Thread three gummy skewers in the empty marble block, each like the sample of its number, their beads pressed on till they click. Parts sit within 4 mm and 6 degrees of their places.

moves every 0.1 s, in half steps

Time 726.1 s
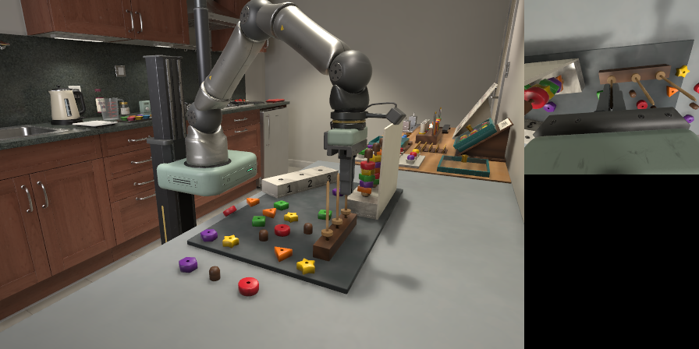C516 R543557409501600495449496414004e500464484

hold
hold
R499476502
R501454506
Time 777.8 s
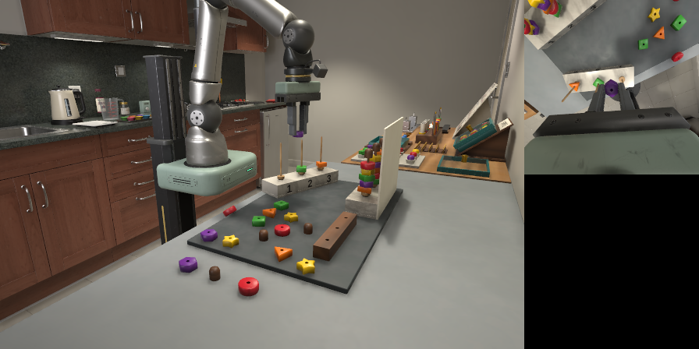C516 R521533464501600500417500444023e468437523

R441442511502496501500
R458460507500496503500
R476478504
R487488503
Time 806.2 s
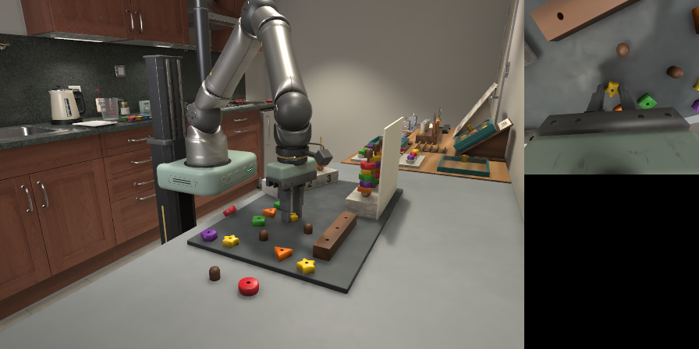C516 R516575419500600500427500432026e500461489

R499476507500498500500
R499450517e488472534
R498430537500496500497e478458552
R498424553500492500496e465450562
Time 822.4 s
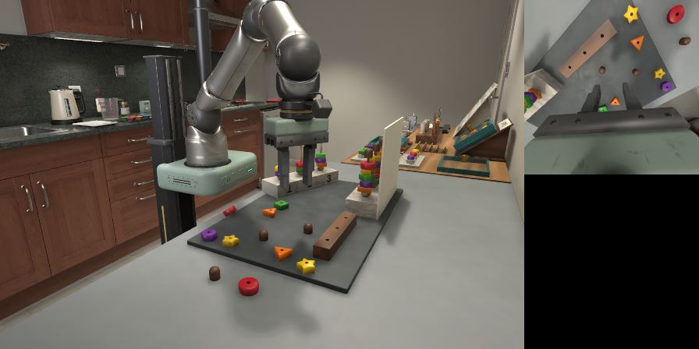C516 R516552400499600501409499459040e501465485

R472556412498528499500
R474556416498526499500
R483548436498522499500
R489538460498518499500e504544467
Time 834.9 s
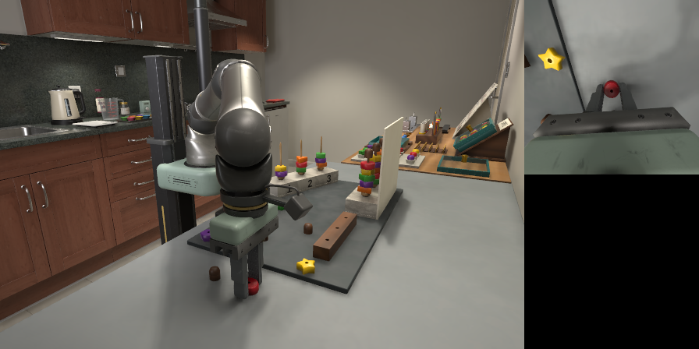C516 R495578360500600501449501414028e484502448

hold
R503478515499500502497e517470517
R506456534e527440533
R511440559e529412553
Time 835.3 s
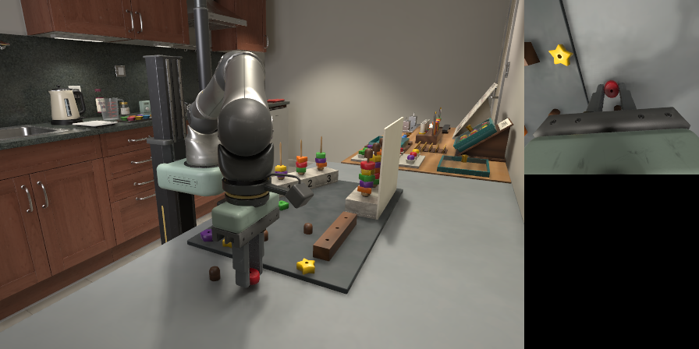C516 R496573364500600500449500414027e487495452

R513442576e528400567
R517442589e524400577
R516446594e519408581
R516452596e513416581
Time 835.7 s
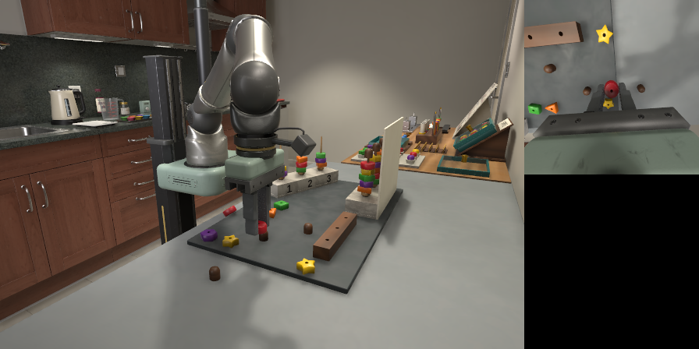C516 R499561382500600500449500414026e492473468

R516454596e505424582
R517456595e499430582
R517456595e494436583
R518458598e485440584
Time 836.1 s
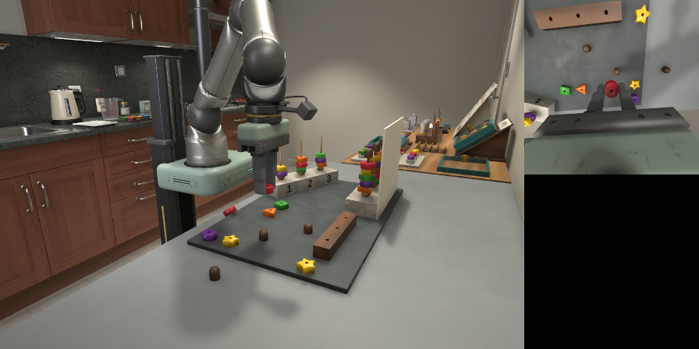C516 R502551403500600500449500414026e492457487

R518460598e478444583
R518460598e471448582
R518460598e463452579
R518460598e455456577
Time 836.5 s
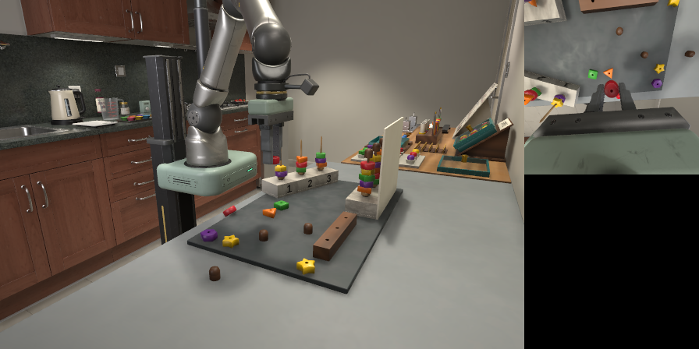C516 R506542425500600499449499414026e485445505

R518462598e444462573
R518462598e435466566
R518462598e426470558
R518464598e419476550
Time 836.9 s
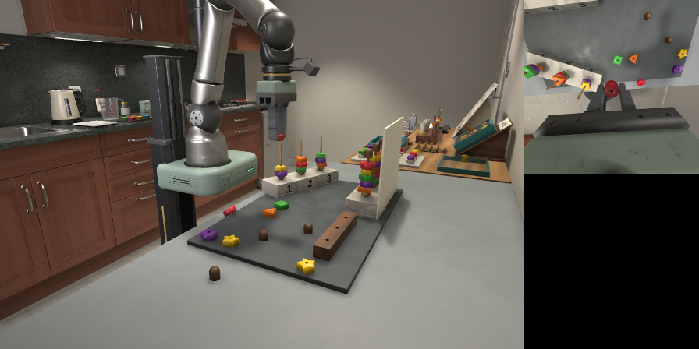C516 R510534447500600499449499414026e471438520

R517466595
R514472577
R511482553
R506490531
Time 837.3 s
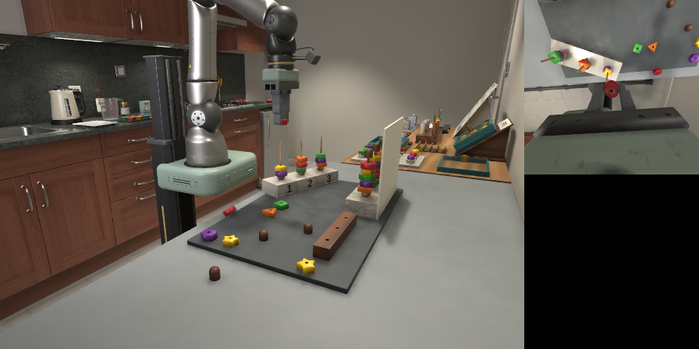C516 R513528464500600500449499414026e457435526

R503494515
hold
hold
hold
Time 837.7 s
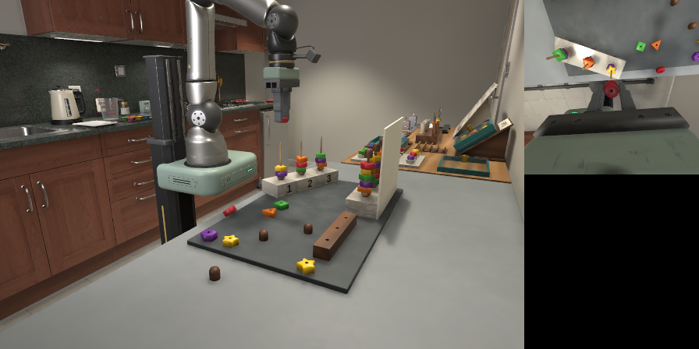C516 R513527466500600500449500414026e455435527

R496530505
R495558509
R496560507
R499546502
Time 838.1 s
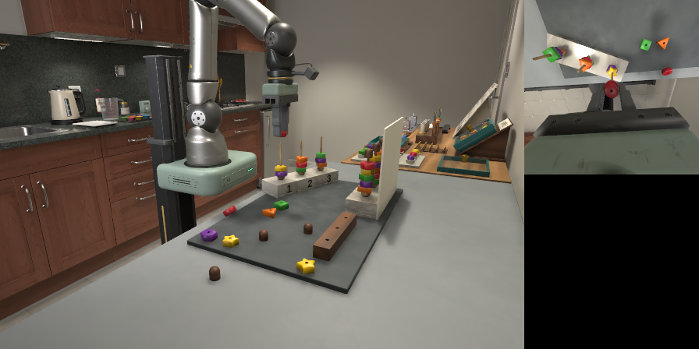C516 R512538467499600500449500414026e459435526

R500532500500500497500
R500522500
R498512499
R501506498
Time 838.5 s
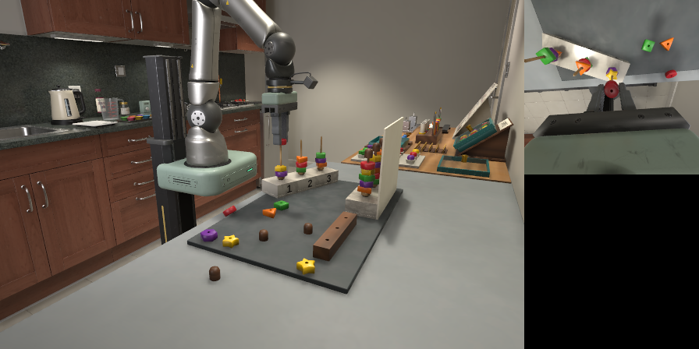C516 R512542467501600500449500414026e461436525

R500502500
hold
hold
R500540497
R501574496
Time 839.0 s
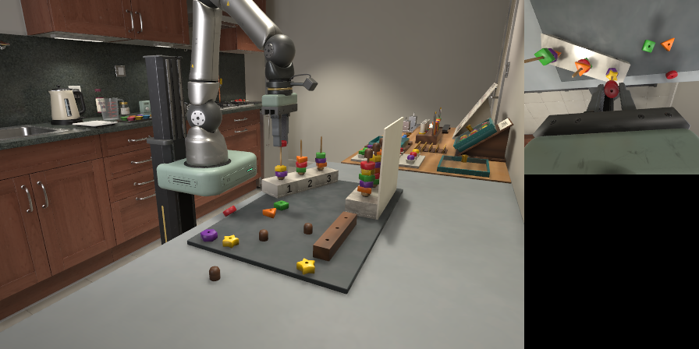C516 R512545467501600500449500414026e464436524

R501568496
R498540499499498502500
R498520499
R503510500500500500516
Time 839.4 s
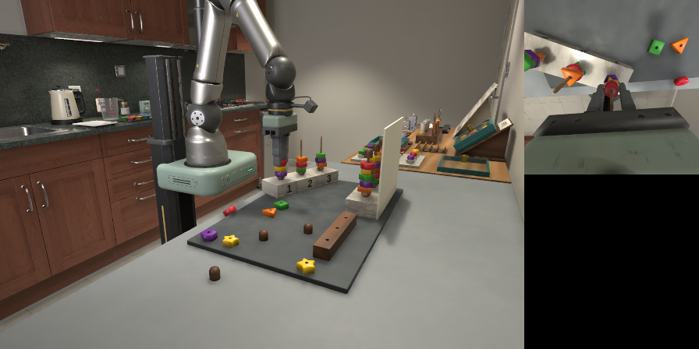C516 R512556466500600500450500414026e472438522

hold
R500500500
hold
hold
hold
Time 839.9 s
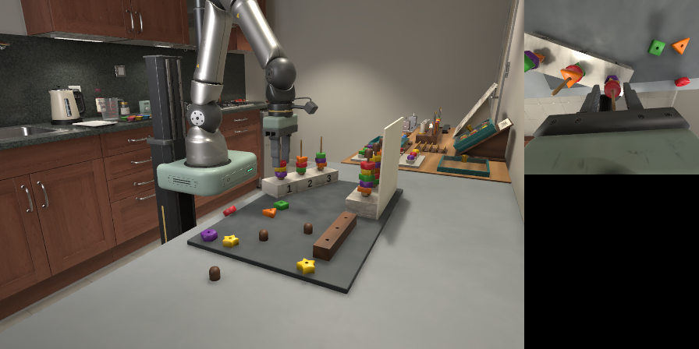C516 R512556466500600500449500414042e473438521

R500474500
R500444497
R500420490
R502412478
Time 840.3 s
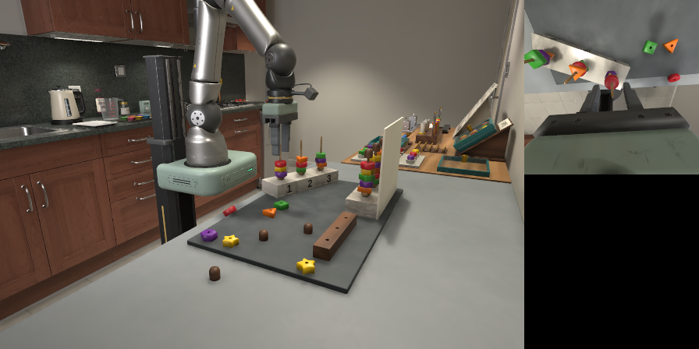C516 R512546465500600500450500414042e466436524

R503420456500498500500
R503438430
R504464410
R506486401e577520463
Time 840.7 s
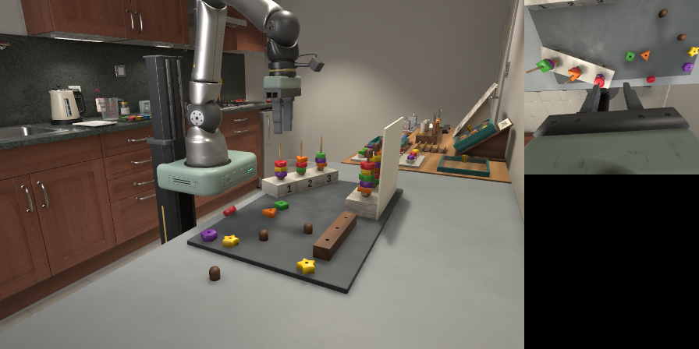C516 R513532451500600500450500413042e468437521

R506504399500498500500
R506514399
R503522399
R505528400
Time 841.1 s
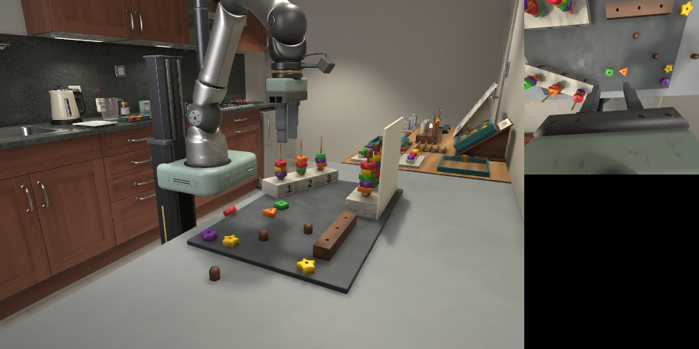C516 R514534429500600500451500413042e485444509

R505532403498498499500
R505534406
R505538406
R505540406
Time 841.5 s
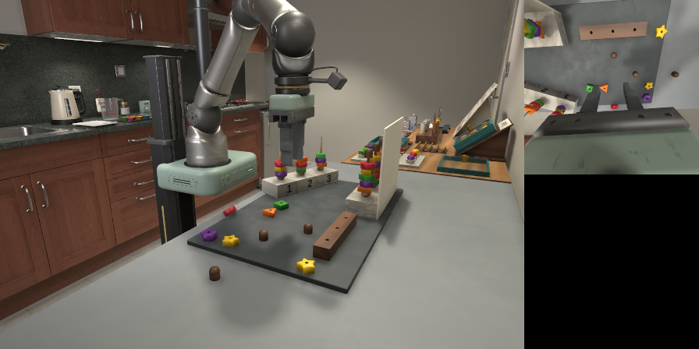C516 R516542408500600500452500412042e495456491

R505542406
R506546409500498500500
R504550410
R505552413
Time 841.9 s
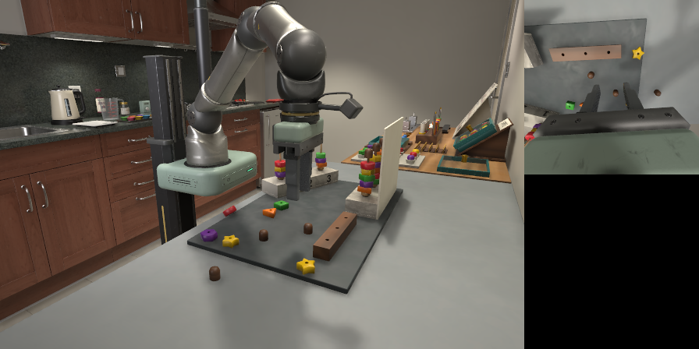C516 R517552387500600501453501412042e498472473

R505556416
R505560421498498499500
R503552443
R501540467
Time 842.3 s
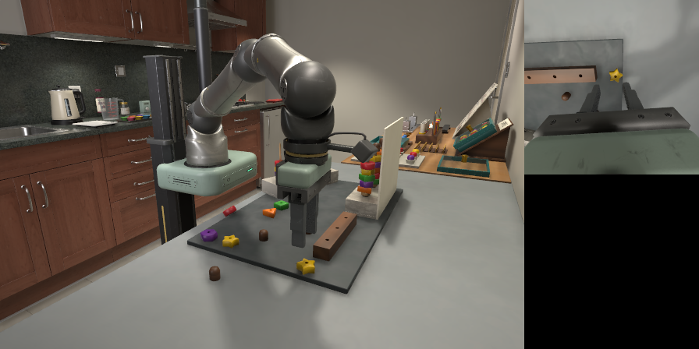C516 R517564371500600501454501411042e496492458

R503524484
R501514493
hold
hold
